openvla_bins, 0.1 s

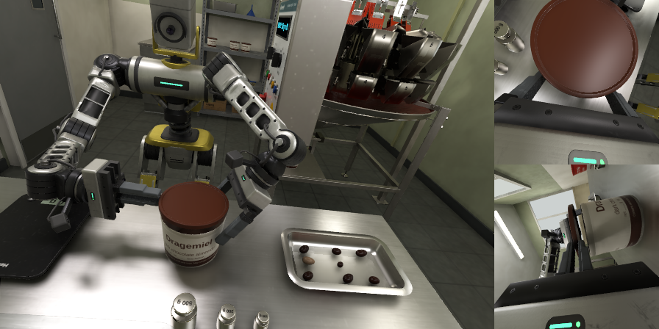R -183 64 502, 99 15 3, -15 86 50, 9. L -63 113 544, -68 70 23, -26 -52 81, 110. Camera 1355, 15 -86 -50

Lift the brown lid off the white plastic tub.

120 124 132 128 128 128 15 137 124 128 128 128 128 255
